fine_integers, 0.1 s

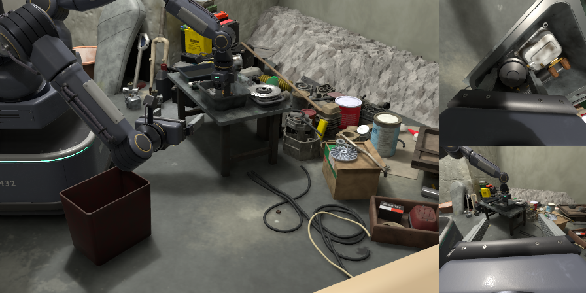R 525 -332 418, 37 93 -7, 93 -37 4, 110. L 643 126 260, -1 0 -100, 39 92 0, 66. Camera 625 -1405 922, 0 88 -48, 100 -1 -1
52538,-33202,41800,-15351,-10768,-14669,11000,64273,12569,26001,-6249,-30668,11,6593

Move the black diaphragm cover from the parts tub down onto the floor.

52522,-33202,41834,-15349,-10785,-14679,11000,64315,12545,29921,-6253,-30687,12,6234
